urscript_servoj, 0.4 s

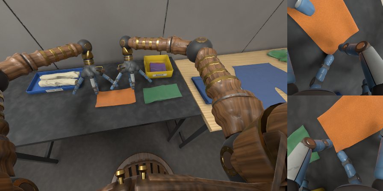R joints 18 87 -99 75 113 -97 48, 637 -22 41, -50 -1 -87, 86 16 -49, 25, tips 0 -22 180, 141 0 162, 0 22 178, -141 0 162. L joints 38 88 -101 83 -70 100 -126, 638 226 39, -50 0 -87, -86 -16 49, 24, tips 0 25 180, 140 0 163, 0 -19 179, -139 0 163. Torso joints 264. Base. Head -10 54. Camera 111 -11 649, 57 -10 -81, -17 -99 0
servoj([0.3178, 1.5124, -1.7259, 1.3140, 1.9809, -1.6943, 0.8354]) # right
rq_move(222) # right
set_thumb([0.000, -0.022, 0.180]) # right
set_index([0.141, 0.000, 0.162]) # right
set_middle([0.000, 0.022, 0.178]) # right
set_ring([-0.141, 0.000, 0.162]) # right
servoj([0.6599, 1.5408, -1.7669, 1.4436, -1.2136, 1.7440, -2.2009]) # left
rq_move(224) # left
set_thumb([0.000, 0.025, 0.180]) # left
set_index([0.140, 0.000, 0.163]) # left
set_middle([0.000, -0.019, 0.179]) # left
set_ring([-0.139, 0.000, 0.163]) # left
set_torso([0.264])
set_base([0.000, 0.000, 0.0000])
set_head([-0.1725, 0.9423])

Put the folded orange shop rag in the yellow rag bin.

servoj([0.3150, 1.5143, -1.7233, 1.3076, 1.9820, -1.6983, 0.8330]) # right
rq_move(216) # right
set_thumb([0.000, -0.025, 0.179]) # right
set_index([0.144, 0.000, 0.159]) # right
set_middle([0.000, 0.025, 0.178]) # right
set_ring([-0.146, 0.000, 0.157]) # right
servoj([0.6572, 1.5430, -1.7650, 1.4367, -1.2118, 1.7478, -2.2045]) # left
rq_move(215) # left
set_thumb([0.000, 0.026, 0.178]) # left
set_index([0.145, 0.000, 0.158]) # left
set_middle([0.000, -0.026, 0.178]) # left
set_ring([-0.146, 0.000, 0.157]) # left
set_base([0.000, 0.000, 0.0004])
